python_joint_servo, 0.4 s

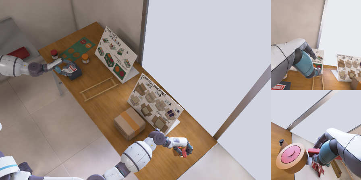R joints 103 41 -67 48 16 -59 47, 1022 -655 224, 13 -51 -85, 80 -45 39, 16, tips 19 40 153, 31 75 154, 6 77 154. L joints 111 78 -96 119 -11 -22 142, 769 294 303, 55 -64 -54, -82 -31 -48, 23, tips 21 -28 153, 22 -89 155, 9 -54 92. Torso joints 434. Base. Camera 369 -836 1828, 37 39 -84, 78 -63 5
right.servo_j([1.795, 0.723, -1.177, 0.839, 0.281, -1.026, 0.820])
right.gripper.move(0.016)
right.move_thumb(0.019, 0.040, 0.153)
right.move_index(0.031, 0.075, 0.154)
right.move_middle(0.006, 0.077, 0.154)
left.servo_j([1.934, 1.367, -1.673, 2.070, -0.195, -0.377, 2.476])
left.gripper.move(0.023)
left.move_thumb(0.021, -0.028, 0.153)
left.move_index(0.022, -0.089, 0.155)
left.move_middle(0.009, -0.054, 0.092)
torso.move(0.434)
base.move(0.000, 0.000, 0.000)

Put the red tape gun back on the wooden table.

right.servo_j([1.735, 0.718, -1.147, 0.804, 0.267, -0.990, 0.933])
right.gripper.move(0.000)
right.move_thumb(0.023, 0.072, 0.140)
right.move_index(0.029, 0.055, 0.145)
right.move_middle(0.006, 0.067, 0.151)
left.servo_j([1.932, 1.368, -1.672, 2.070, -0.198, -0.377, 2.479])
left.move_thumb(0.021, -0.027, 0.153)
left.move_index(0.022, -0.088, 0.155)
left.move_middle(0.008, -0.054, 0.093)
